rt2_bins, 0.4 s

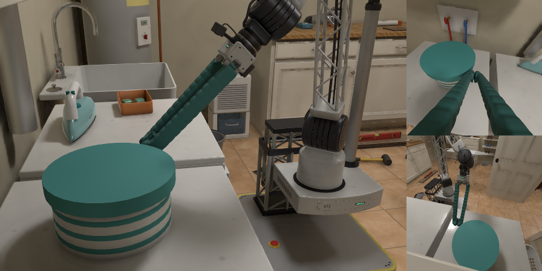R 528 -693 121, 4 -71 -71, -100 -7 1, 0. Camera 1401 -727 501, -91 16 -38, 18 98 0

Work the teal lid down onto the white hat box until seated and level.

0 128 129 133 128 128 128 254
